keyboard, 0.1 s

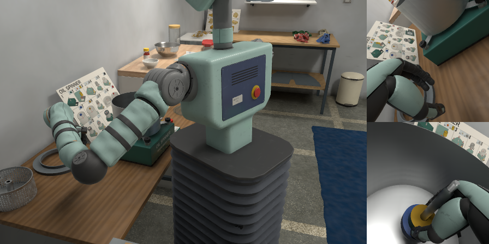R -218 596 1291, -19 96 -22, -69 3 72, 21, tips 12 15 104, 12 61 105, 5 38 52. L -391 591 1013, 0 100 0, -3 0 -100, 33, tips 12 -17 105, 20 -62 105, 5 -62 105. Base. Camera 1501, 0 43 90, 100 1 0

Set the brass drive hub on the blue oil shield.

R> a1 f1 z5 thumb 1 -4 0 index 0 5 0
